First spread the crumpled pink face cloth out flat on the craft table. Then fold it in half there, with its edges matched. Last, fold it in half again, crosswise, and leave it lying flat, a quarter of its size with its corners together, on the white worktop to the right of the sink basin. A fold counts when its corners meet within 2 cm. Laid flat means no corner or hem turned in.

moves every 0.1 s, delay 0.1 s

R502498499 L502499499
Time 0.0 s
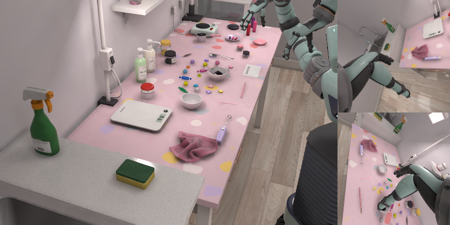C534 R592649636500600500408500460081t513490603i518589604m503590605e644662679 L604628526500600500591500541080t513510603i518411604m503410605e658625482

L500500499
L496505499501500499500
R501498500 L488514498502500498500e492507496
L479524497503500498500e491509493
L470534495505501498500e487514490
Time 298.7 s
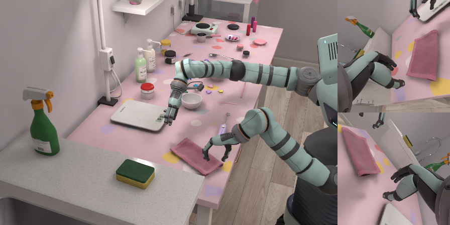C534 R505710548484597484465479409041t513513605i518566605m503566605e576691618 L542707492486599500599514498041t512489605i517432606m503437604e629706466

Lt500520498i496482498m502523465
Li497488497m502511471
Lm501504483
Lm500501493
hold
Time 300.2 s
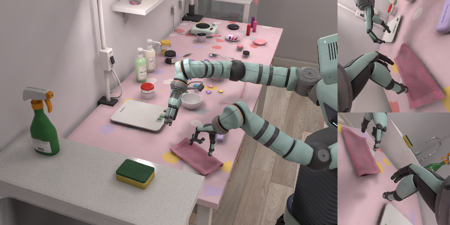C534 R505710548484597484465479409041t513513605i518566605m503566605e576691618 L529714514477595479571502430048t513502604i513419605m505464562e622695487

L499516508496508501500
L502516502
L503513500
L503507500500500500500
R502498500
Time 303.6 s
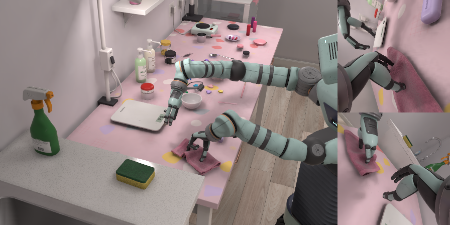C534 R506710548484597484465479409041t513513605i518566605m503566605e576692618 L527726517474594478566500425037t511494604i512425605m505464563e621699492

Lt502497500i501504500
Lt502496500
Lt502496500i501505500
Lt502495500i501505500
Li501506500
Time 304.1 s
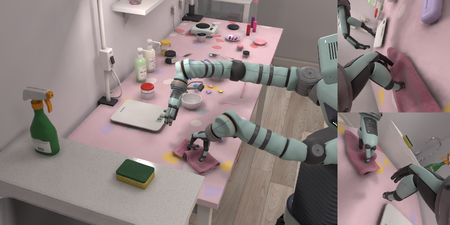C534 R506710548484597484465479409041t513513605i518566605m503566605e576692618 L527726517474594478566500425033t511491604i512428605m505464563e621699492

Lt502495500
Li501506500
Lt502496500
Lt502496500i501505500
Lt501496500i500505500
Li500505500
Lt502496500
Li501505500
Lt502496500
Li501505500
Lt502496500
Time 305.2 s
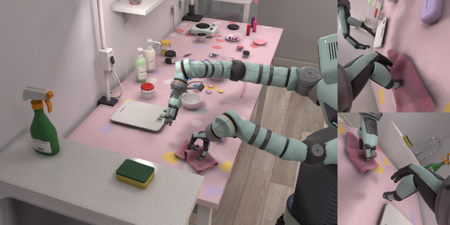C534 R506710548484597484465479409041t513513605i518566605m503566605e576692618 L527726517474594478566500425021t511484604i512437605m505464563e621699492

Li501505500
Lt501496500
hold
Li500505500
Lt501496500
hold
Li501505500
Lt502496500i501505500
Li501506500
Lt502496500i501506500
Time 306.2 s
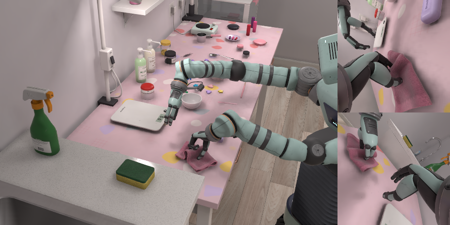C534 R506710548484597484465479409041t513513605i518566605m503566605e576692618 L527726517474594478566500425014t511480604i512442605m505464563e621699492

Li501506500
Lt501496500i501507499
Lt501496500i501508499
Lt501496500
Lt501495500i501506500
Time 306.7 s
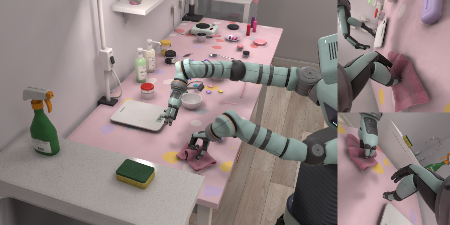C534 R506710548484597484465479409041t513513605i518566605m503566605e576692618 L527725517474594478566500425007t511476604i513449606m505464563e621699492

Li501506500
Lt501494500i500501500
Lt501493500
Lt501493500
Lt502496499i501505499
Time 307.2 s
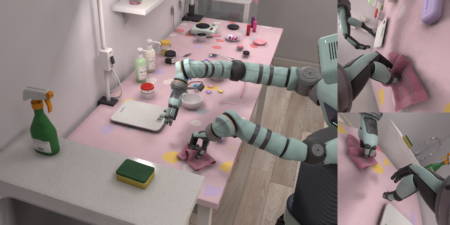C534 R506710548484597484465479409041t513513605i518566605m503566605e576692618 L527725517474594478566500425004t511473605i513450606m505464563e622699492

Lt503486495i503516495m500500498
Lt504477490i505525489m500500497
Lt505471487i506529485
Lm500500497
hold
Lt504473487m500500497
hold
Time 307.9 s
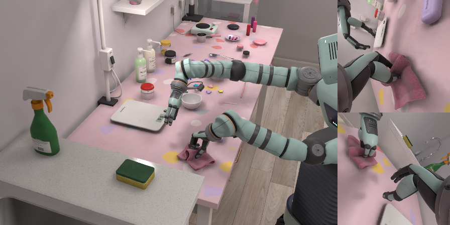C534 R506710548484597484465479409041t513513605i518566605m503566605e576692618 L527725517474594478566500425000t512469604i513452606m505464558e621699492

L503501498m500500497
L503493498
L505483498m500500498
L507473499m500500498
L509469498
L511469497m500499498
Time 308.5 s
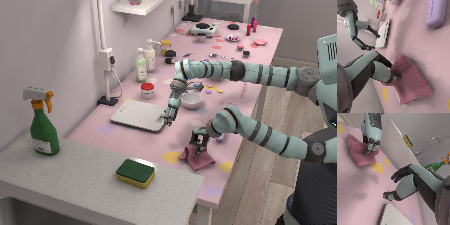C534 R505710548484597484465479409041t513513605i518566605m503566605e576692618 L528719517475594478566500425000t512469604i513453606m505463555e621696491

L511471496
L511473496
L511476496
L510480496
L508485498
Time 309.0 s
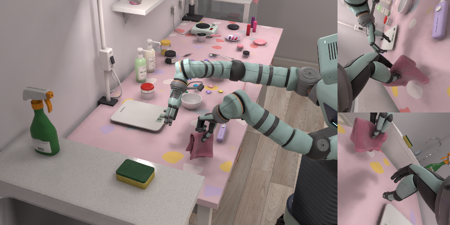C534 R505710548484597484465479409041t513513605i518566605m503566605e576691618 L532703515474594478566500425000t512469604i513453606m505462553e622690488

L506492499
hold
hold
hold
hold
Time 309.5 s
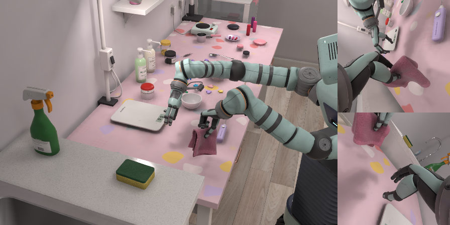C534 R505710548484597484465479409041t513513605i518566605m503566605e576691618 L534700514475594478566500425000t512469604i513453606m505462553e622689487

hold
L502499500
hold
hold
hold
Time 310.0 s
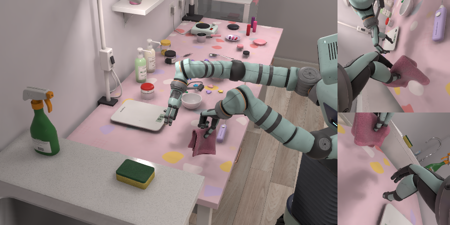C534 R505710548484597484465479409041t513513605i518566605m503566605e576691618 L533700514475594478566500425000t512469604i513453606m505462553e622689488

hold
hold
L502488493501498502500
L501477485503495504500
L501471481505493505500
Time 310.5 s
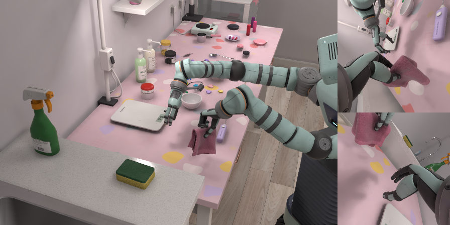C534 R505710548484597484465479409041t513513605i518566605m503566605e576692618 L533699513474594478567501426000t512469604i513453606m505462553e622688487

L501468479505492505500e505485489
L500468478505492506500
L500469477506492507500
L500471475507491508500
L499475473508491510500
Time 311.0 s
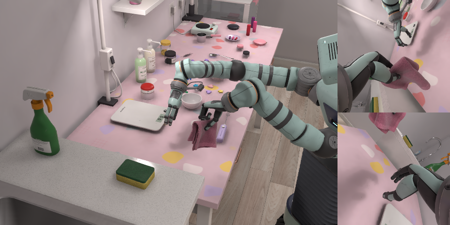C534 R505710548484597484465479409041t513513605i518566605m503566605e576692618 L532682502467593483576516437000t511469604i513452606m505462553e624681480

L498479471510491512500
L497481469510491513500i506528485
L497482468510491514500
L497482468511491514500
L495485468510492514500
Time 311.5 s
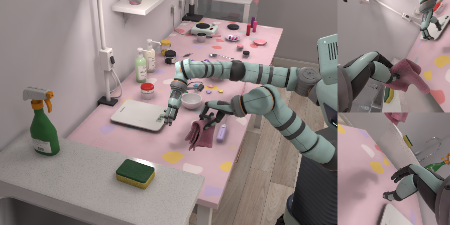C534 R505710548484597484465479409041t513513605i518566605m503566605e576692618 L529669484447584492578546458000t510468604i513452606m505462553e628686466

L494488468509492514500
L493493466508493515500
L491497465507494515500
L490500465506495515500
L489501466506495515500
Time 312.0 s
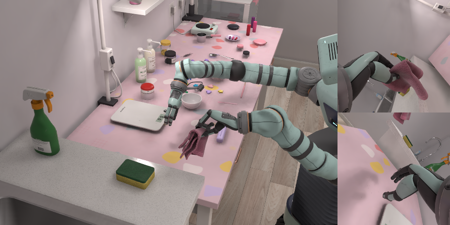C534 R505710548484597484465479409041t513513605i518566605m503566605e576692618 L523665465426568497567571478000t509467603i513452606m505462553e631693460

L489504467505495514500
L489506470504496511500
L490507475503497508500
L493507481501497506500
L496506485500497504500
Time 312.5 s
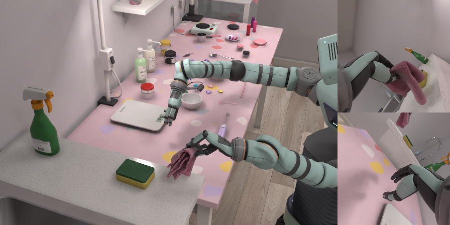C534 R505710548484597484465479409041t513513605i518566605m503566605e576692618 L516668449415553496553584487000t509467603i513452606m505462553e630694461

L498505490500498503500
L501502497
hold
hold
hold
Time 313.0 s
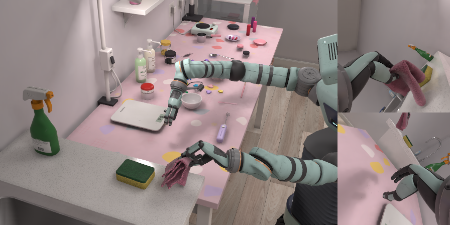C534 R505710548484597484465479409041t513513605i518566605m503566605e576692618 L513670444413549494549586489000t509467603i513452606m505462553e629691464

hold
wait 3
L504504501501500501500
L503510500501500502500
L507512499
L512510499
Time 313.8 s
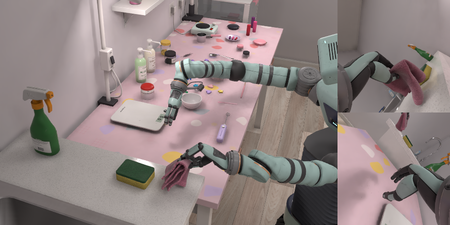C534 R505710548484597484465479409041t513513605i518566605m503566605e576692618 L512673444412548494548587490000t509467603i513452606m505462553e629695463

L516508499
L518506499500501499500
L518505499500502498500
L517505499500501497500
L516505498500501496500
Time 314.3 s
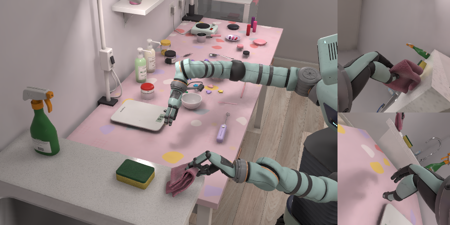C534 R505710548484597484465479409041t513513605i518566605m503566605e576692618 L519678442413550495550586489000t509467603i513452606m505462553e635706455

L516505498500502496500
L516505498500501496500
L515505498500501496500e509505490
L515505498500501496500
L515504498499500495500
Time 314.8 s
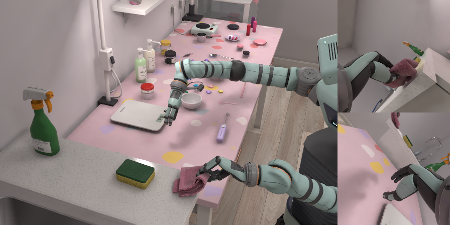C534 R505710548484597484465479409041t513513605i518566605m503566605e576692618 L527682441418556496556582488000t509467603i513452606m505462553e641710448

L514503498499500495500
L513501498499500497500
hold
L503499500500500499500
hold
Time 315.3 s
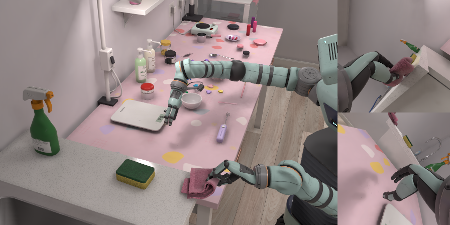C534 R505710548484597484465479409041t513513605i518566605m503566605e576692618 L532684440421561495561578487000t509467603i513452606m505462553e644712445

L502498501
L502496501
L501489501500501500500
L499482501
L498479501501501500500
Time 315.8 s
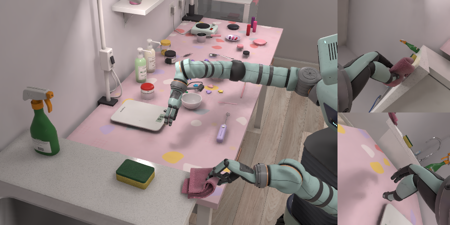C534 R505710548484597484465479409041t513513605i518566605m503566605e576692618 L532682440421562496562578487000t509467603i513452606m505462553e643709446

L497479502
L494479502501500499500
L492481503
L490483504501500499500
L488486503502499499500
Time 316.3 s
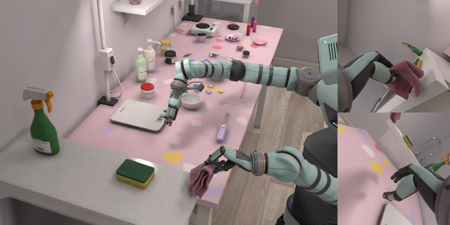C534 R505710548484597484465479409041t513513605i518566605m503566605e576692618 L528671441422563498563577487000t509467603i513452606m505462553e637697451

L487491503
L486496503501500500500
L487498502501501500500
L491500503
hold
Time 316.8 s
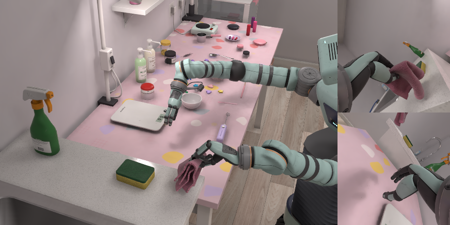C534 R505710548484597484465479409041t513513605i518566605m503566605e576692618 L518669441423564500563577489000t509467603i513452606m505462553e631683462

hold
L505499501
hold
hold
hold
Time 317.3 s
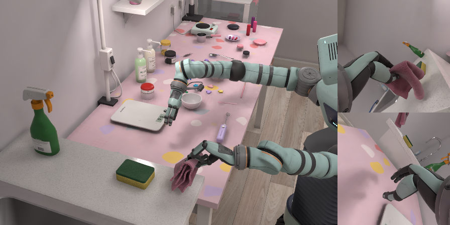C534 R505710548484597484465479409041t513513605i518566605m503566605e576692618 L517669442423564500563577489000t509467603i513452606m505462553e631682463

L505499501501500500500
hold
L505499502
hold
hold
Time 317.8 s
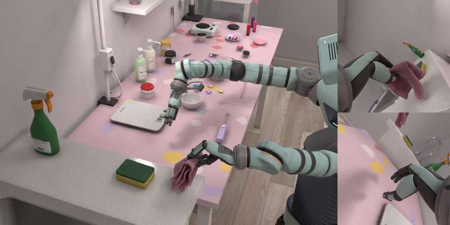C534 R505710548484597484465479409041t513513605i518566605m503566605e576692618 L517669442423564500563577490000t509467603i513452606m505462553e631681464

hold
L503505502500499501500
L502511503499499503500
L503513502499499503500
L505512501500499502500
L509508500
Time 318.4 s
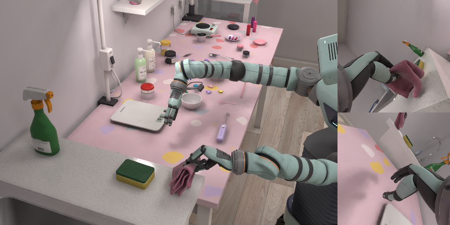C534 R505710548484597484465479409041t513513605i518566605m503566605e576692618 L517675442421561498561578490000t509467603i513452606m505462553e631691460

L512506500
L515504499
L516502499
L516500498
L516500498
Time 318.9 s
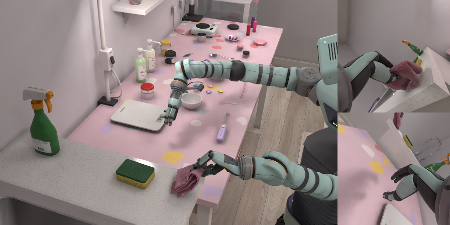C534 R505710548484597484465479409041t513513605i518566605m503566605e576692618 L523677441421561498561579490000t509467603i513452606m505462553e636701453

L515500498
L513500499
L509498500
hold
L502498501
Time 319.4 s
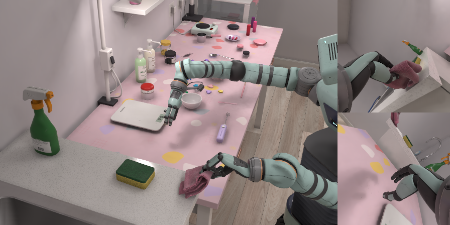C534 R505710548484597484465479409041t513513605i518566605m503566605e576692618 L528678440421561498561579490000t509467603i513452606m505462553e639705449

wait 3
L502498501
L502498502
hold
L502498501
hold
hold
L501486502499500498500
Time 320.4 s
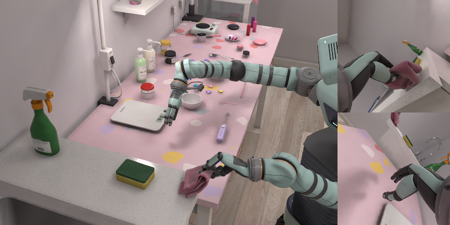C534 R505710548484597484465479409041t513513605i518566605m503566605e576692618 L527678440421561498561579490000t509467603i513452606m505462553e639705449

L500475505498501495500
L501473513497501492500
L502478523495502490500
L504484531494503489500
L505490536494504488500
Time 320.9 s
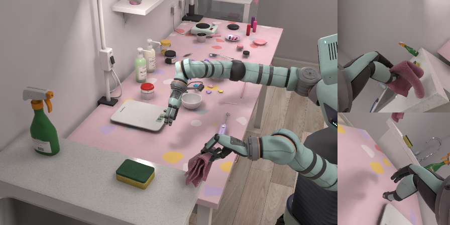C534 R505710548484597484465479409041t513513605i518566605m503566605e576692618 L527667450431573496572567483000t509467603i513452606m505462553e635690454

L505493538494504488500
L505495539493504488500
L505499538491505488500
L504504537491506489500
L503508537491506489500
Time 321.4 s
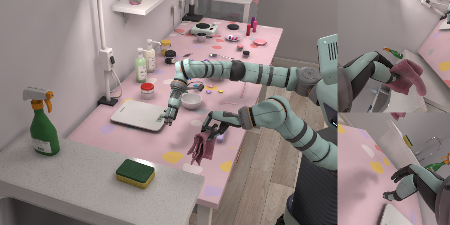C534 R505710548484597484465479409041t513513605i518566605m503566605e576692618 L529667469447584490582548469000t510468604i513453606m505462553e631683462

L502510538490506489500
L503510538489506490500
L504511537490506490500
L504515534491505492500
L505519531492505494500
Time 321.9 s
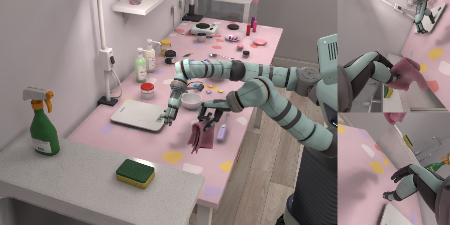C534 R505710548484597484465479409041t513513605i518566605m503566605e576692618 L529673489463590478585523453000t510468604i513453606m505462553e626677476

L506523529494504495500
L506525528494504495500e496511510
L506524528494504496500
L507524528494503497500
L506526523495503496500
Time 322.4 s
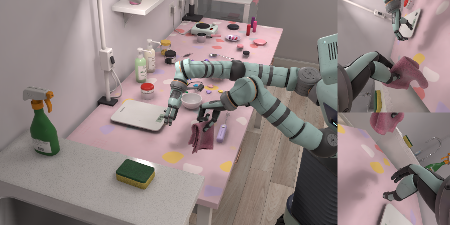C534 R505710548484597484465479409041t513513605i518566605m503566605e576691618 L531689507469589468582508444000t511469604i513453606m505462553e623684483

L505527517496503496500
L504526509497502497500
L503522503498500498500
L502517501499500499500
L502513500
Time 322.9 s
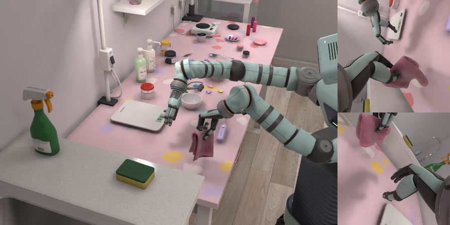C534 R505710548484597484465479409041t513513605i518566605m503566605e576692618 L532703512473589463581501441000t511469604i513453606m505462553e622692484

L502506500500500499500
hold
hold
hold
hold
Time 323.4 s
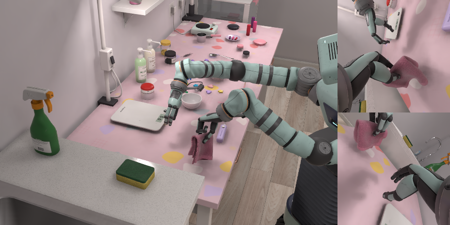C534 R505710548484597484465479409041t513513605i518566605m503566605e576691618 L532705512474589463581500441000t511469604i513453606m505462553e622693484

L502499498
L502499497
hold
hold
hold
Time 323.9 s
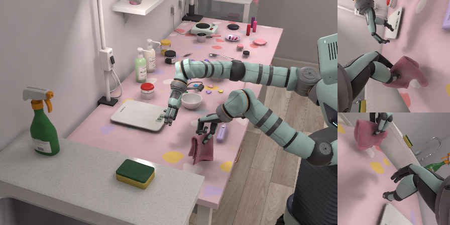C534 R505710548484597484465479409041t513513605i518566605m503566605e576692618 L532705511474589463581500441000t511469604i513453606m505462553e622693484

hold
hold
hold
hold
L502505500
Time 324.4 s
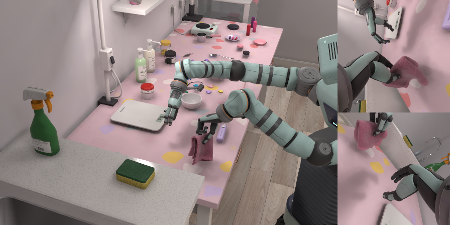C534 R505710548484597484465479409041t513513605i518566605m503566605e576692618 L532705511474589463581500441000t511469604i513453606m505462553e622693484

L501511501
L499512502501500502500
L497510503502500503500
L495509505503500505500
L493506506505500507500
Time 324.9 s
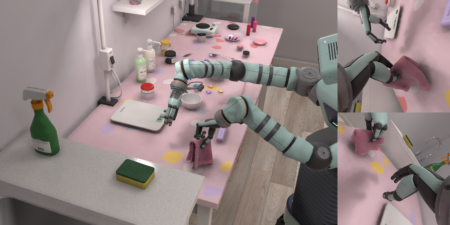C534 R505710548484597484465479409041t513513605i518566605m503566605e576692618 L529712513470589466581505441000t511469604i513453606m505462553e623698483

L493505506506500507500
L494504506505500507500
L497501504503501505500
hold
hold
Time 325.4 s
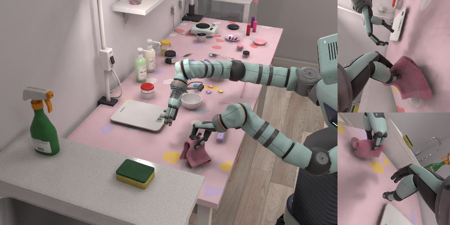C534 R505710548484597484465479409041t513513605i518566605m503566605e576692618 L526714516461588472580517442000t511468604i513453606m505462553e623702483

hold
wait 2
L502498500504499505500
L502497500508499511500
L502498499509500513500
L501498499509501513500
